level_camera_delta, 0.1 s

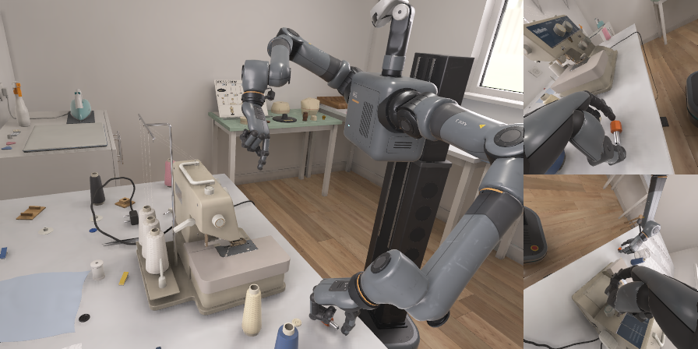R -25 312 910, -42 91 7, 52 30 -80, 0, tips 35 77 95, 30 110 121, 6 40 65, -13 38 60. L 180 549 541, 5 100 7, 81 1 -58, 31, tips 17 -13 124, 26 -78 125, 6 -44 75, -13 -40 66. Base. Camera 1312, 2 38 92, 100 -6 0

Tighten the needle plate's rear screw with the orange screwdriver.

R500500500t500500500i500499500m500500500r500500500 L500505500500500500500t500500500i499500500m500500500r500500499 B500500500
